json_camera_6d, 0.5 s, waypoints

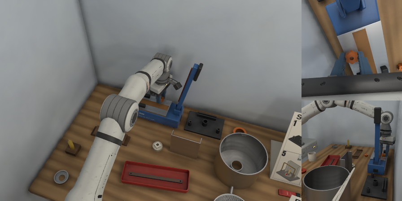R 48 -10 1265, 1 64 77, -57 64 -52, 27. Camera 1062, -1 -64 -77
{"arm": {"position": [0.048, -0.010, 1.265], "rotation": [0.819, 0.436, -0.373, -0.574, 0.635, -0.517], "gripper": 0.027}}

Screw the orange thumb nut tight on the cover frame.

{"arm": {"position": [0.048, -0.010, 1.264], "rotation": [0.713, 0.535, -0.454, -0.701, 0.554, -0.449], "gripper": 0.042}}
